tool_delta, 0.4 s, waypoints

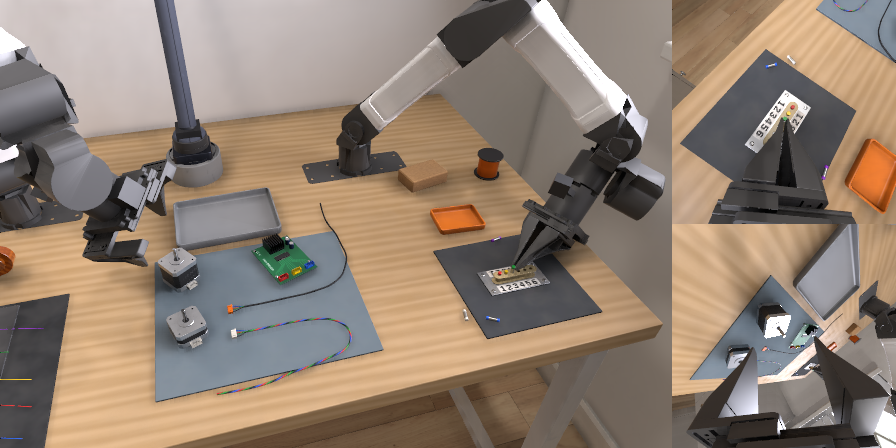R -256 465 537, 53 81 27, 19 -42 89, 75. L 270 530 554, -51 74 -44, -65 0 76, 3. Camera 1362, 0 64 77, 100 0 0

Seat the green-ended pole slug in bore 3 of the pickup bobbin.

R500500500 L500500500500500500515
